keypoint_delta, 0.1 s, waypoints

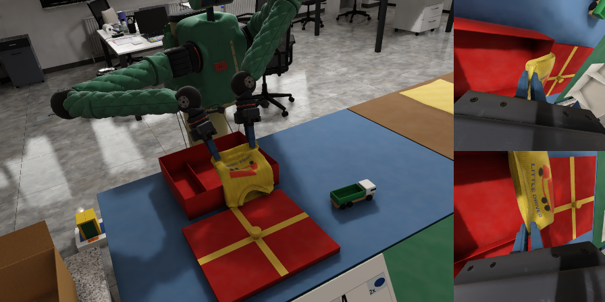R -100 613 946, 34 89 -31, 39 -43 -81, 7. L 22 612 1004, 4 89 -45, 38 -43 -82, 7. Camera 761, -5 53 84, 99 10 0

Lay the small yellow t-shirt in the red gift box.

R498510505497502505501498498 L498509503496505508501500502
